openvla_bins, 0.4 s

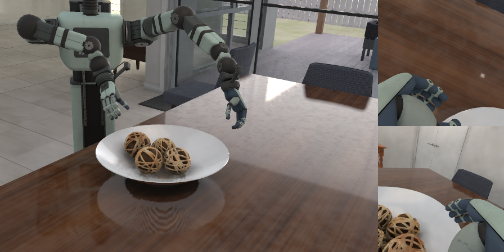R -216 -47 1383, 54 83 14, -12 23 -97, 81, tips 12 -21 98, 18 100 98, 3 99 100, -11 98 97. L 147 -19 1409, -37 77 -52, -72 -59 -36, 32, tips 13 -20 103, 17 -63 105, 3 -66 105, -11 -66 102. Camera 669, 5 -93 -37

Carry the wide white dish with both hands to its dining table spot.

110 136 121 164 169 109 255 128 132 130 128 117 132 128 117 130 128 118 130 130 133 134 128 128 128 126 128 134 129 128 125 128 128 128 128 128 128 128
